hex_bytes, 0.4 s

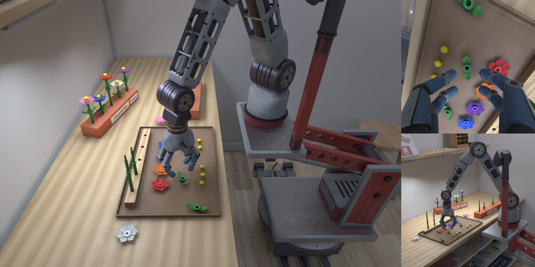R -61 605 623, 0 100 0, -90 0 -43, 42, tips 18 -29 146, 18 29 147, -18 29 147, -18 -29 147. Base. Camera 658, 1 60 80, 100 -1 0

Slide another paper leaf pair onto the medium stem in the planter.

8007F287A800800800BAB8008398008007B28028007BA807800846807800800800
